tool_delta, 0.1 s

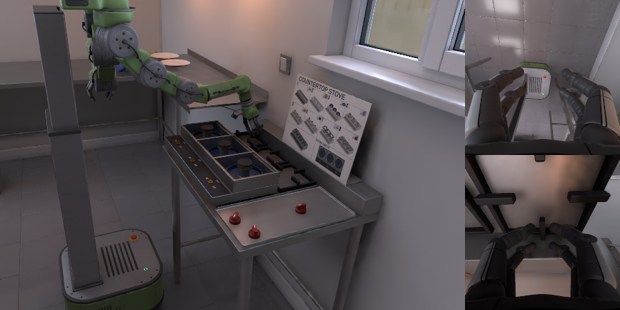R 144 679 1700, 31 94 15, -43 0 90, 21, tips 18 -19 147, 18 19 147, -18 19 147, -18 -19 146. L -654 607 1897, 0 100 0, 87 0 49, 60, tips 18 38 147, 18 -38 146, -18 -38 146, -18 38 146. Base. Camera 728, 2 43 90, 100 -5 0

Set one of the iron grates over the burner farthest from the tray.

R506500518500500500501t500500500i500500500m500500500r500500500 L500500500500500500501t500500500i500499501m500499501r500501501
